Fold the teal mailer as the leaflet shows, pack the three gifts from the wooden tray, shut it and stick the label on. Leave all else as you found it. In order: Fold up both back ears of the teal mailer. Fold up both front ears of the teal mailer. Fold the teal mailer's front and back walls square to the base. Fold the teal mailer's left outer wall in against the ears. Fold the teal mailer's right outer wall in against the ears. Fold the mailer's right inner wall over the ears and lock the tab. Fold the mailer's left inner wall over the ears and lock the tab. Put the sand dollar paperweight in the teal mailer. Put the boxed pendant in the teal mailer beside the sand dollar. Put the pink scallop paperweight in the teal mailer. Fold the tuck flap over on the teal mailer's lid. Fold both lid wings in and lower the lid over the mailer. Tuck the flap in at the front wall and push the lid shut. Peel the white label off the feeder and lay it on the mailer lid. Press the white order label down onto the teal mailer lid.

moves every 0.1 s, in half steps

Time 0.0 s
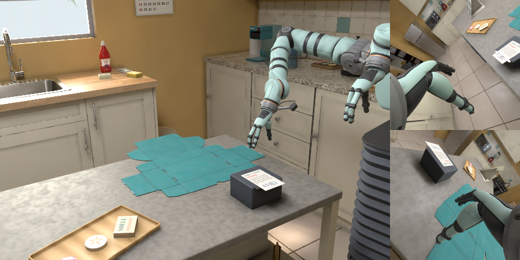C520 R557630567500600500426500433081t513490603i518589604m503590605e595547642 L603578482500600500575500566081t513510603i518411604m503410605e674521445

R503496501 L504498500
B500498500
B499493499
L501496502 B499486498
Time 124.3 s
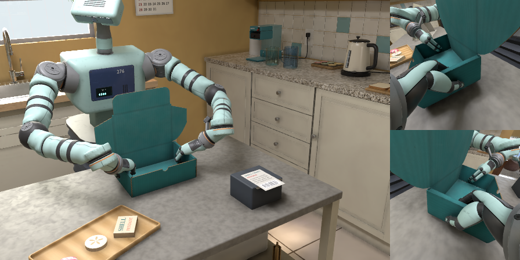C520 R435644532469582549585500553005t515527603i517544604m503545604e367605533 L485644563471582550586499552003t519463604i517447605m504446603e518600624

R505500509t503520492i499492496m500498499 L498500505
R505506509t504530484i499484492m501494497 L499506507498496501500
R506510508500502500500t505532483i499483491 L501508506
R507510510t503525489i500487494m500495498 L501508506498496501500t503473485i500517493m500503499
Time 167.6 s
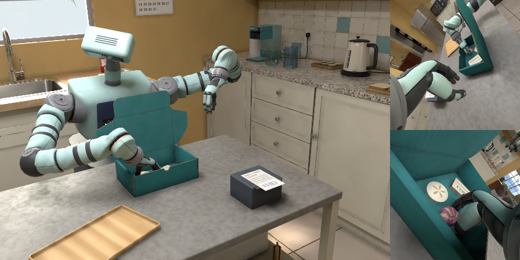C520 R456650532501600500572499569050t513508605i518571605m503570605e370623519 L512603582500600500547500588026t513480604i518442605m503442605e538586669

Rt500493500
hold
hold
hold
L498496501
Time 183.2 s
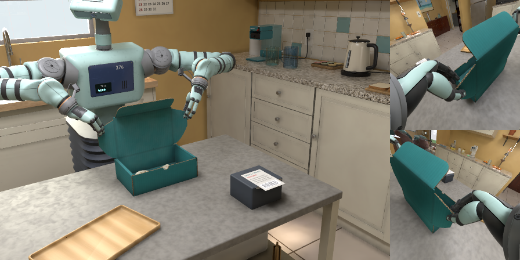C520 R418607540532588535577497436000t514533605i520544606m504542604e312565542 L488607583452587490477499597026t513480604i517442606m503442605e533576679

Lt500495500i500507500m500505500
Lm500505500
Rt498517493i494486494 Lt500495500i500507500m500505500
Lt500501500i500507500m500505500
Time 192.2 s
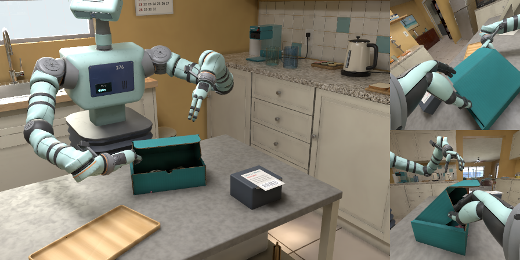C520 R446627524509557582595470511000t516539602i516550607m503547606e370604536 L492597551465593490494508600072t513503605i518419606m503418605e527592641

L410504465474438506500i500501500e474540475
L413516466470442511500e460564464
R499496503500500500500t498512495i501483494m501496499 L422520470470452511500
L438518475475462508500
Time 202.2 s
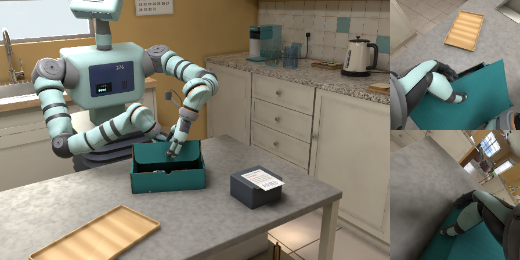C520 R473643563500600500598500520060t513503605i518575605m503576605e382624556 L475619531446574540492449586041t513487604i518433605m503434605e508582608

L498514501516500501500t500499500m500503499
L497514499516500501500
Rt498500499 L497514499513498500500
L496514497512498501500m499501500
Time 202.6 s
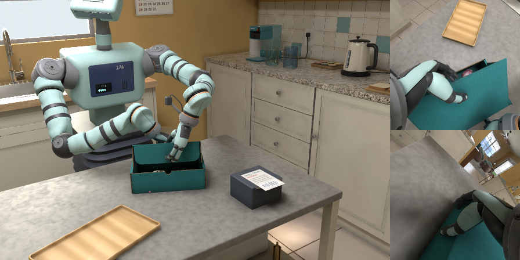C520 R473643563500600500598500520060t512503604i518575605m503576605e382624556 L475622531445569547493440579041t513488604i518435605m504434605e503581604

Rm500500501 L496514497509500500500t500493499i500504500m500502500
L498514496508500498500t500492499
L498514496504500500500
L497514499i500502500m500504500
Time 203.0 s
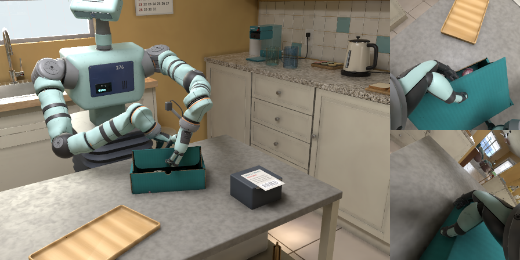C520 R473643563500600500598500519060t512503604i518575605m503576605e382624556 L475625530445566551493436576039t514486604i518438605m504433605e497580600

Rt499499500 L497512499497500499500m500505499
L498510496495500498500
L499510498493500499500
L498508501493500499500
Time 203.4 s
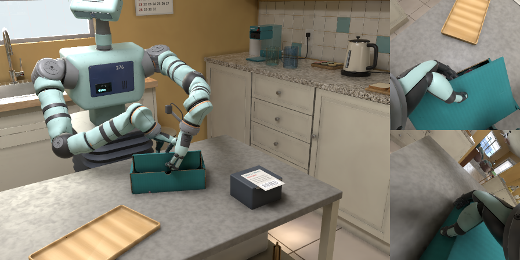C520 R473643563500600500598500519060t512503604i518575605m503576606e382624556 L475627528445568549493438578038t514486604i518438605m504434605e497582600

L498502501495500498500
Rt499499501
L497500504
hold
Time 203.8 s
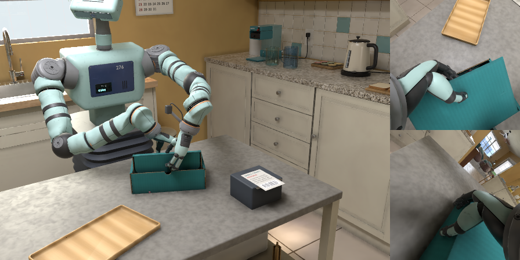C520 R473643563500600500598500519061t512502605i518575605m504576606e382624556 L475627528445569548493439579038t514486604i518438605m504434605e497582600

L497502504497500499500
Rt500506500i500496500m500498499 L498502501490500498500
Rt501513500i500492500m500496499 L499504498480500497500t498496500m500503500
Rt501517499i500490500m500494499 L500506496472502494500t500499500i500501500m500501500
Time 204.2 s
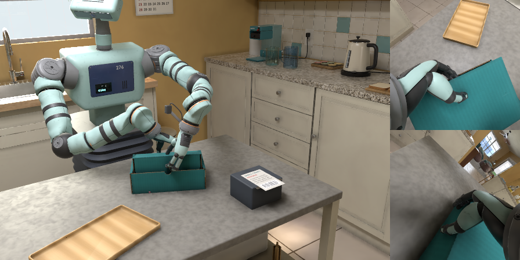C520 R473643562500600500598500519050t513509605i518570605m504574605e382624556 L475628527447574541492447585039t514487604i518438605m504434605e500584603

Rt500512499i500494500m500496500 L500508491469502491500t500501500i500499500m500499500
Rt500502499i500501500m500499500 L499506489468502489500i500499500m500499500
R498498501t499492500m499498501 L499504489466504490500t499500500i500498500m500498500
Rt499486500i500509500m499504501 L499504489464504491500t499500500i500497500m500497500
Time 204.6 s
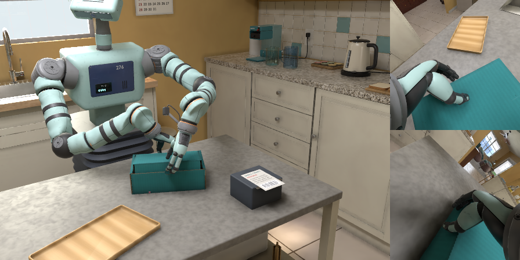C520 R473643562500600500598500519045t513513604i518569605m503571605e382624556 L476630524454585523492470595045t515491604i518436605m504432605e506589609

Rt500488500 L499502494462502492500t499503500i500492500m500494500
Rm500504500 L499502498461500493500t499506500i500489500m500492500
L498504501460500496500t498507500m500494500
Rt500499500 L499506503462500497500t497506500
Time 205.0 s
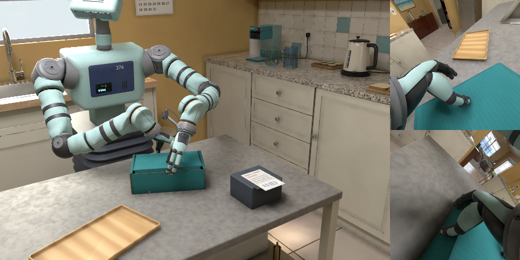C520 R473643562500600500598500519060t513503604i518575605m503575606e382624556 L476631522457590499491497600060t515498604i518426605m504425605e511596617

L498508505465500498500t497504500
L498512505470500497500t496502500
L497510504477500498500
L497510504486500498500t496500500
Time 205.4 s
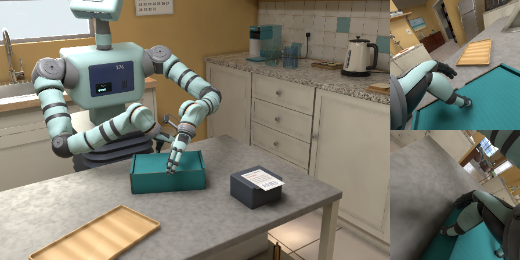C520 R473643563500600500598500519060t513503604i518575605m503576606e382624556 L476632523459589482491516598063t515500605i518425605m504424605e513602624

Lt495499500
hold
Lt494500500
Lt493499500
Lt493498499
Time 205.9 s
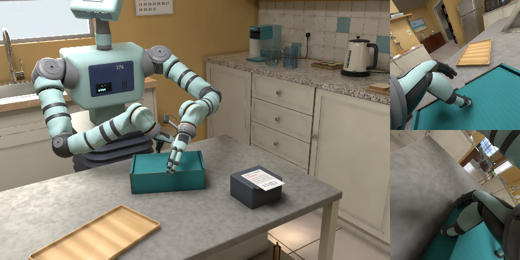C520 R473643563500600500598500519060t513503604i518575605m503576606e382624556 L476632523459589482491516598062t515499605i518425605m504424605e513603624

R499496503 L497510499
R496488511 L497498499t492498499
R493478517 L498482501t492497500
R485462519 L505460502t493497500
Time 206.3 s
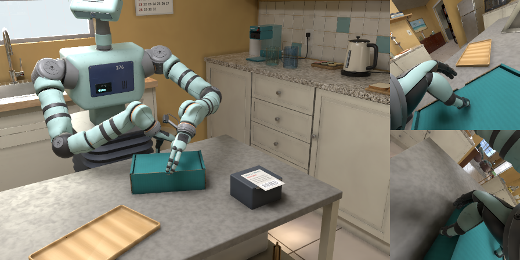C520 R472641564500600500598500519060t513503604i518575605m503576606e382624556 L476631522459589482491516598061t509498604i518425605m504424605e513603624

R477444521 L516444505t501498501
R466426517 L531436513498498501500t504500501
R458414510 L550434519501496502500t505497500i500503500m500503500
R460414496502506499500e492462462 L566442529503490505500t503492500i500508500m500508500
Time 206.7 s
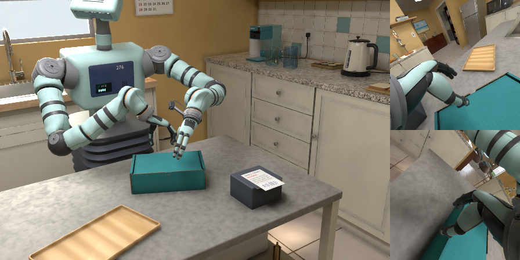C520 R465626568500600500598500519060t513503604i518575605m503576606e381618549 L483618525459589480490517598059t511496605i518425605m504425605e519596627

R467420483505516497500t500503500i500498500m500497500e489464465 L576452540505482513500t502490500i500512500m500512500
R479436468511528495500t500509500i500492500m500492500e486472473 L577468555508470521500t501489500i500511500m499512500
R493452454513540491500t500513500i500489500m500488500e485484483 L576480569512458528500t500497500i500502500m500501500
R505468444517552489500t500512500i500489500m500488500e487500496 L572490580514446536500t500492499i500504499m500502499
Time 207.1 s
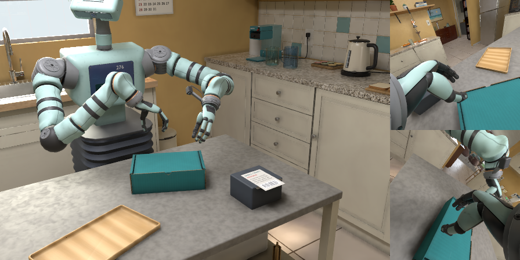C520 R461612561506600506600494498046t513510604i518568606m503569606e378613543 L500611536451584475466508594036t513485605i518437605m503437605e527591641

R513482433520560486500t500511500i500488500m500488500e491512505 L571500587515440539500t500498500i500502500m500503500
R517490428519564484500t500510500i500489500m500494500e494518510 L568504591518438540500t501500500i500501500m500501500
R517494427519568484500t500505500i500494500m500494500e502516513 L568504589518438540500t500495499i500505499m500503499
R517494427520568483500t500503500i500496500m500496500e509514513 L568502589516438541500t500499500i500501500m500502500e511456588
